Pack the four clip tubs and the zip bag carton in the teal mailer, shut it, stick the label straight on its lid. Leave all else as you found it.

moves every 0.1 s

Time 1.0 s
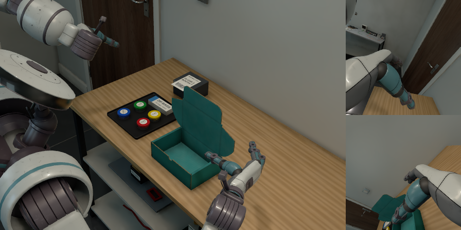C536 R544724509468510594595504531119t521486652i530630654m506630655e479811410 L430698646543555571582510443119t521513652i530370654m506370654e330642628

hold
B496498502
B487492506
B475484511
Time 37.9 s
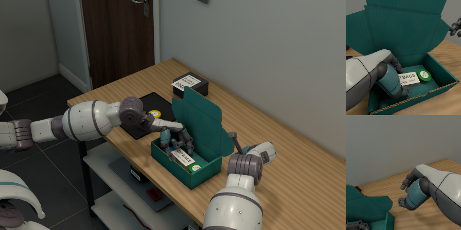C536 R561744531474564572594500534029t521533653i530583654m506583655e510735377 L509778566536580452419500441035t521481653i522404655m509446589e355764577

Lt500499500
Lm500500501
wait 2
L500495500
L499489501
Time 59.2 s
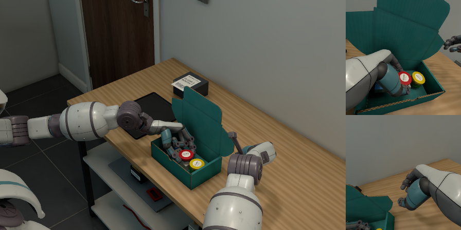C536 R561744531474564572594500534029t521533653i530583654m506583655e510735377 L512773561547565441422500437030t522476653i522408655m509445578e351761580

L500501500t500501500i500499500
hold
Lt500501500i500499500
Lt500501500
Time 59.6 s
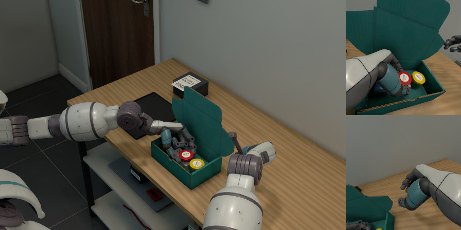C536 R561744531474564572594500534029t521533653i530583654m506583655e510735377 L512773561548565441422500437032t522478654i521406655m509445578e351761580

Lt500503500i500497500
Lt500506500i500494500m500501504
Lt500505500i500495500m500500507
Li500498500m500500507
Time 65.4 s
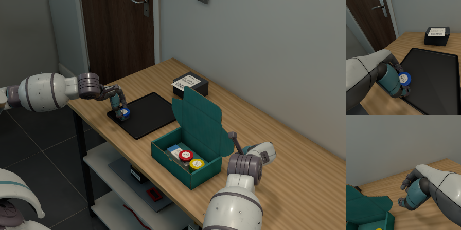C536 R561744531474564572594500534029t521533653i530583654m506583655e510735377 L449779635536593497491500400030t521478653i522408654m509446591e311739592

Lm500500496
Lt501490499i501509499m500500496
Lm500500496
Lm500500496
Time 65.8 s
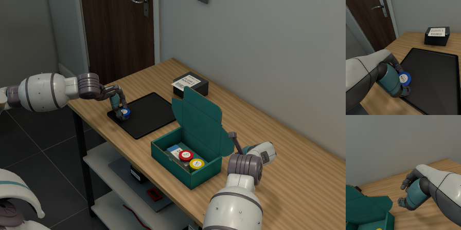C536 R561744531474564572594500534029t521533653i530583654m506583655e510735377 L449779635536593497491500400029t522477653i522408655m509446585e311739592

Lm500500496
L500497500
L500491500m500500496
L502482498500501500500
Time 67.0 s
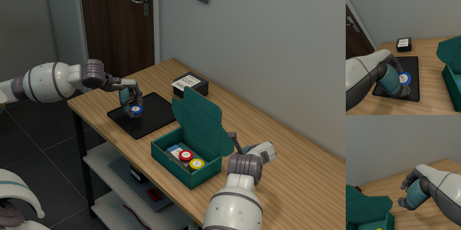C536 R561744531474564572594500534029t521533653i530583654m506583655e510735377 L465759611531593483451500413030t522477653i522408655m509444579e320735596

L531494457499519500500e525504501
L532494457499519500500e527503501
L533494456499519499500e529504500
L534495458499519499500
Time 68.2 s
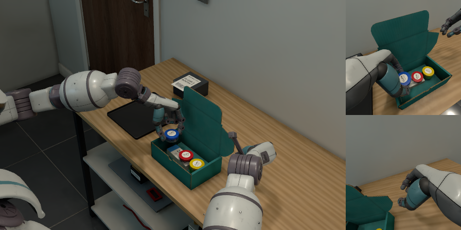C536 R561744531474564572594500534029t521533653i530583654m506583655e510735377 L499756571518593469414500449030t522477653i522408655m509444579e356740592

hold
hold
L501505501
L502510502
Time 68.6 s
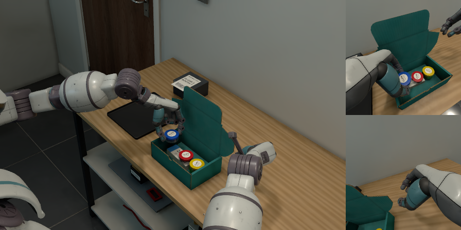C536 R561744531474564572594500534029t521533653i530583654m506583655e510735377 L499757571519593469414500449030t522477653i522408655m509444579e356740592

L504518503
L506523504
L506525503
L505523501
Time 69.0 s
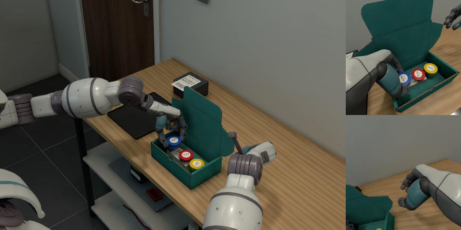C536 R561744531474564572594500534029t521533653i530583654m506583655e510735377 L502766572518593468414499449030t522477653i522408655m509444579e356744590

L503520500
L502517499
L502512498
L502508498t501493499i501507499e500500500
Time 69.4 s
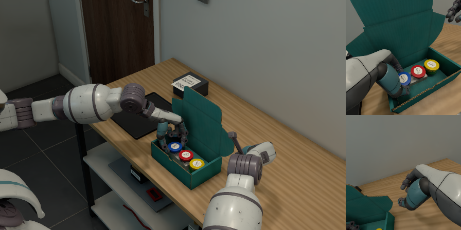C536 R561744531474564572594500534029t521533653i530583654m506583655e510735377 L503773572518593468414500449030t522477653i522408655m509444579e357747589

L501504499501500500500t500498500i500502500e500498501
Lt500501500i500499500
hold
Lt500501500i500499500
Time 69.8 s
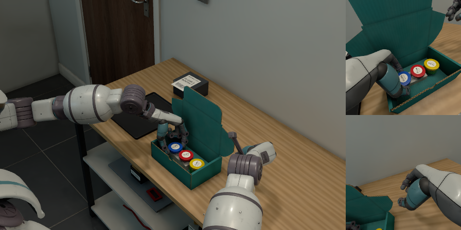C536 R561744531474564572594500534029t521533653i530583654m506583655e510735377 L503773572518593469414500449032t522478653i522406655m509444579e357746589

Lt500501500i500499500
Lt500503500i500497500
Lt500505500i500495500m500501504
Lm500501508
Lm500502509
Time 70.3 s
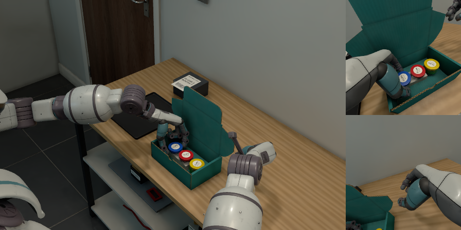C536 R561744531474564572594500534029t521533653i530583654m506583655e510735377 L503773572518593469414500449038t522482653i521402655m509445583e357747589

Lm500500507
Lm500500506
hold
hold
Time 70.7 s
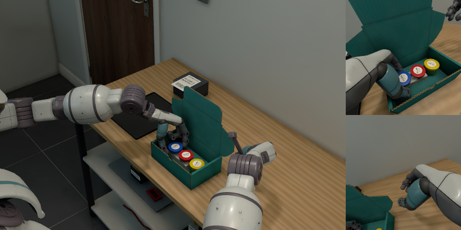C536 R561744531474564572594500534029t521533653i530583654m506583655e510735377 L503773572518593469414500449039t522483653i521401655m509446591e357747589

L500495501
L499489501
L496481501
L493474501
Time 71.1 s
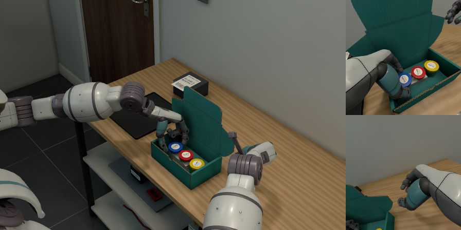C536 R561744531474564572594500534029t521533653i530583654m506583655e510735377 L502769572518593469414500449039t522484653i521401655m509446592e356745590

L487468502
L482467504499499499500
L476471507496496497500
L472477509494493495500e466495507
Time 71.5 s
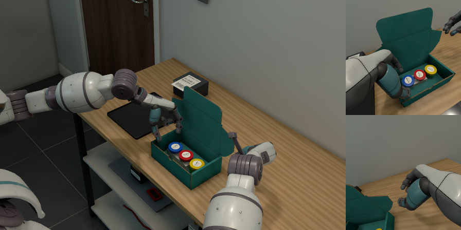C536 R561744531474564572594500534029t521533653i530583654m506583655e510735377 L495756574521592468415501447039t522484653i521401655m509446592e351741593

L469482511492490493500
L469485511492489492500
L475490509493491493500
L483493507495494495500
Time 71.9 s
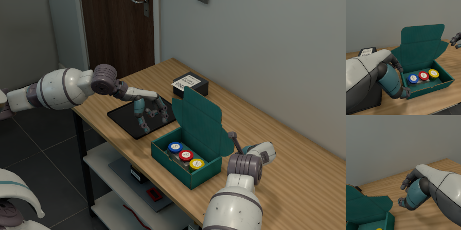C536 R560744531474564572594500534029t521533653i530583654m506583655e510735377 L485750577534587463423503436039t522484653i521401655m509446592e334741594

L492497503
hold
hold
hold
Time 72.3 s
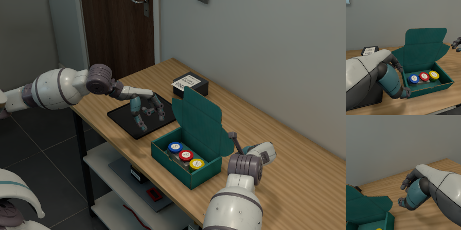C536 R561744531474564572594500534029t521533653i530583654m506583655e510735377 L482749578538584462426503433039t522484653i521401655m509446592e331742594

hold
Lt499503501i501495501m499500506
Lt499512501i503487501m498494526
Lt500519501i506476500m497467552
Lt501522499i504477498m498437553
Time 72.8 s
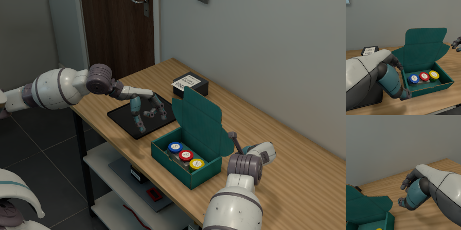C536 R561744531474564572594500534029t521533653i530583654m506583655e510735377 L482749579538584462426503433061t521495655i525387656m507440622e331742594

Lt501519497i503488499m499438533
Li503492498m499456509
Lm500479500
hold
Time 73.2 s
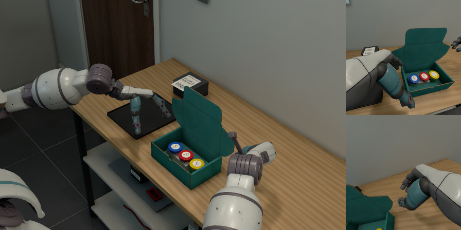C536 R561744531474564572594500534029t521533653i530583654m506583655e510735377 L482749579538584462426503433119t522513652i529373654m506374654e331742594

Li501497499
hold
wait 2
L498499504499499499500t499490501i500502500m500504500
L497499507498498499500t499487501i500506500m500508500
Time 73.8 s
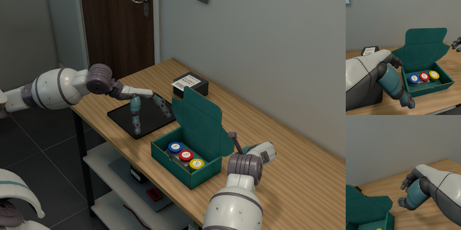C536 R561744531474564572594500534029t521533653i530583654m506583655e510735377 L482749579538584461426503433118t522511652i530374655m506371654e331742594

L494498512498497498500t499486501i500508500m500510500
L493496516497496497500t500488500i500507499m500511500
L491496518496495496500t500489500i500507499m500511500
L491497518496495496500t500489500i500508499m500511500
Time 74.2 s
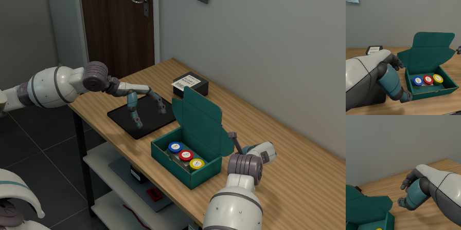C536 R561744531474564572594500534029t521533653i530583654m506583655e510735377 L479747585544581460430503429089t521494653i529385655m506384654e326741593

L491497518497495496500t500489500i500510500m500511500
L492496518497495496500t500489500i500510500m500511500e485496500
L492496518496495496500t500489500i500511500m500511500
L492496518496495496500t500491500i500511500m500511500
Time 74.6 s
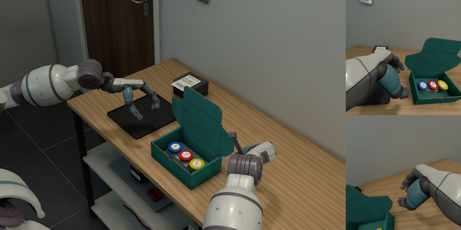C536 R561744531474564572594500534029t521533653i530583654m506583655e510735377 L476745593551576459435503424062t521481653i529397654m506398654e319740593

L493497518496495497500t500492500i500511500m500511500
L495497517497496497500t500492500i500511500m500511500
L502498516497496497500t500492500i500511500m500511500
L509498515498497497500t500502500i500501500m499500500
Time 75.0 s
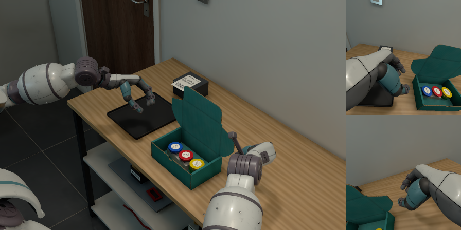C536 R560744531474564572594500534029t521533653i530583654m506583655e510735377 L474744600557571459440502420039t521471653i529412654m506412654e316741592

L514498514498497498500t501498500i500503500m500501500
L515498514498497498500t500501500m500502500
L516498513498497498500t500497500i500505500m500505500
L515499514499497498500t500496500
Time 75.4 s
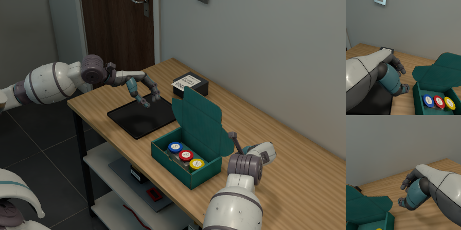C536 R561744531474564572594500534029t521533653i530583654m506583655e510735377 L480743605560568459443501418036t521471653i529414654m506414654e322743592

L516499514499497498500t500497500m500500499
L516499514499497498500t500501500m500501500
L516498514498497498500t500501500m500499500e515500501
L515499513t500497500i500502500m500501501
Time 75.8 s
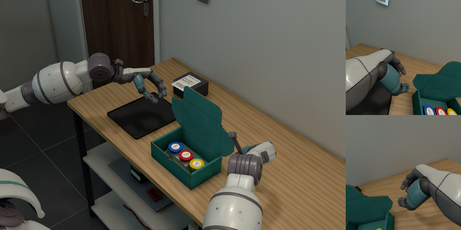C536 R561744531474564572594500534029t521533653i530583654m506583655e510735377 L487742612564566460446500416033t521469653i529416655m506416654e329744592

L511498510499498498500t500499500i501500500
L508499506t500499500i500501500
Li500499500
L501500502
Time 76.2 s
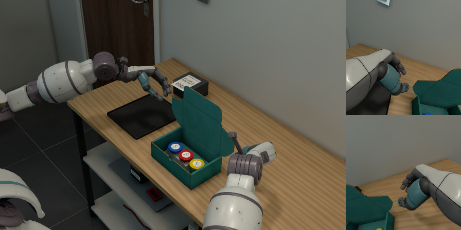C536 R561744531474564572594500534029t521533653i530583654m506583655e510735377 L491742615565564460448500415030t522468653i530417655m506417655e333744592

hold
L500500500
R499500501t500502500i500499500m500498500 Lt500499500i500502500m500502500
R497500505t500504500i500496500m500495500 L504500495t500496500i500505500m500505500
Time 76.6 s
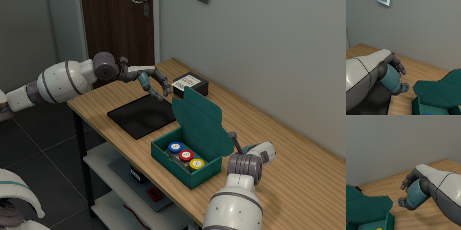C536 R560744531474564572594500534028t521534653i530583654m506582655e510735377 L491742615566564460448500415029t522467653i530418655m506418655e333744592

R493501510 L508499491
R488501517t500501500i500499500m500499500 L513499485t500496500
R484501522t501504499i500498499m500499499 L517499481t500498500
R483501523t500501500i500498500m500499500 L518499480t500495499i500504499m500502499
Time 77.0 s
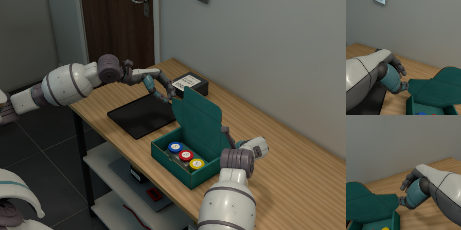C536 R556744538474564572594500534022t521537653i530580654m506579654e510737382 L496741609566564460448500415021t522463653i530421655m506422655e338746591

R485501519m500498500 L516500482t500499500i500501500m500500499
R486500516t500503500i500497500m500498500 L513500484t500499500i500501500m500501500
R488500514t500499500i500500501m500501500 L512499485t500501501i500498501m500499501
R490500512500499500500t500499500i500501500m500501500 L509499488i500499500
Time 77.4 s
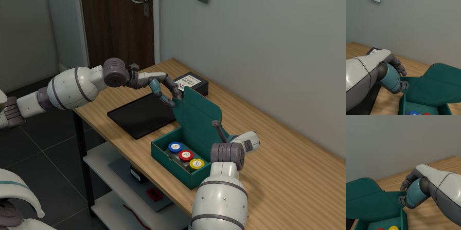C536 R549744546474564572594500534019t522539653i530577655m506578654e509740388 L502741601566564460448500415019t522462653i530422655m506422655e344748590

R494500508e502499505 L506500492
R497500503 Le502498501
L501500499
hold
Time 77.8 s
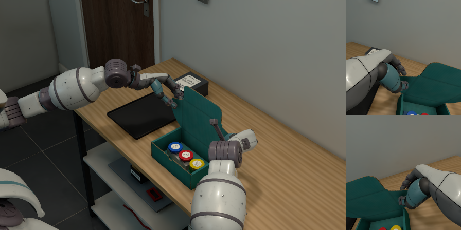C536 R548744547473564572594500535020t521538653i530578654m506578654e510740389 L504741600566564460448500415019t522462654i530422654m506422655e345748590

Ri500499500m500498500 Lt500497500i500501501m500503500
Rt500503500i500496500m500495500 Lt500494500i500504501m500506500
Rm500495500 Li500505500
Rt500503500i500496500m500495500 Lt500494499i500508499m500506499
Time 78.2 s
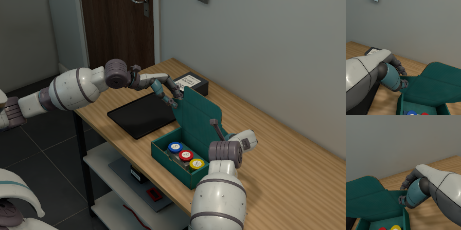C536 R548745547473564572594500535014t522540653i530575654m506574655e510740389 L504741600566564460448500415010t522457654i530426655m506427655e345748589

Rt500503500i500496500m500495500 Lt500495500i500507500m500506500
Ri500496500m500495500 Lt500495500i500506500m500506500
Rt500503501i500495500m500495500 Lt500501500i500506500m500500499
Rt500503501i500495500m500495500 Lt500497499i500502499m500501499
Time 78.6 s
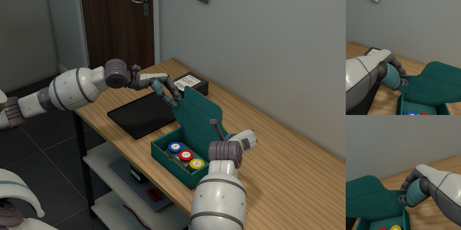C536 R548744547473564572594500535006t522543653i530570655m506568655e510740389 L503741600566564460448500415003t522456654i530434655m505430655e345748590

Rt500504500i500495500m500500499 Lt500493497i500503498m500502498
Rt500502499m500499499 Lt501490497i500503498m501504499
Rt500505498i500499499m500497498 Lm501504498
Rt500507498i500498499m500495499 Li500504498m500505498
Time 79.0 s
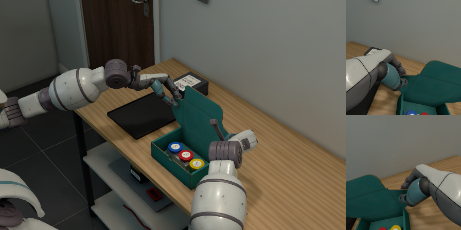C536 R548745547473564572594500535002t522544653i530566654m506568655e510740389 L504741600565564460448500415001t522453653i530434654m506430655e345748589

R500500500500501500500t500509497i500497498m500495498
R499500500500503500500 L499500499500497500500
R497500499500507500500t501509498m501495498 L498500498500493500500
R495500497500512500500 L496500496500488500500
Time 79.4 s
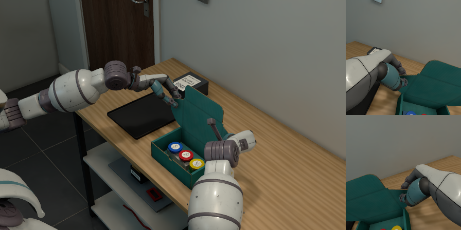C536 R548745547478564573596500529000t522546653i530565653m506568655e509741390 L503741600568564464453500412000t522453653i530435653m505431654e345750589

R493500497500516500500 L495500494500484500500
R492500497500518500500 L495500493500482500500
R491500498500519500500 L496500492500481500500e512514489
R490500498500519500500 L496500490500481500500e516513489
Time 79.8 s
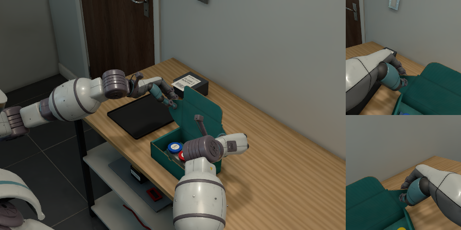C536 R545744545497564577600500504001t521546653i530565653m506569656e506748393 L501741598575564483477500403001t521453653i530435653m505429655e348756584

R489501499500519500500m500493496 L496500489500481500500e519513488
R488501500499519500500 L497500488500481500500e523513487
R488501501499518500500 L499500488500482501500
R488501502500518500500e494510528 L500500487500483501500
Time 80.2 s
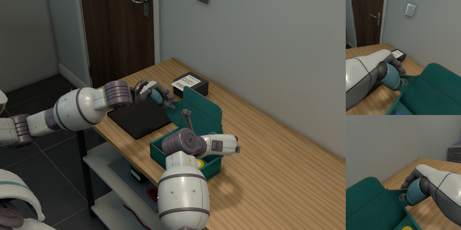C536 R542744544517564575598500478000t521546653i530565653m506569655e503754402 L500741594577564502503500400001t521453653i530434653m505429655e356761580

R487501503500517500500 L501500486500484500500
R487501504500515500500 L502500485500485500500
R487501505499512500500 L503501485500488500500
R488501507499509501500 L505500486500491501500
